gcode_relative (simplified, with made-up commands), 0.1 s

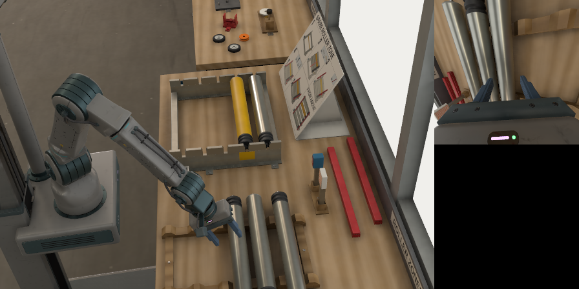R 489 -276 99, 39 -3 -92, -92 7 -40, 60. Base. Camera 409 -1333 1367, 5 75 -66, 99 -13 -7

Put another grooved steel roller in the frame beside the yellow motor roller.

G91 G1 X2.2 Y0.2 Z-5.3
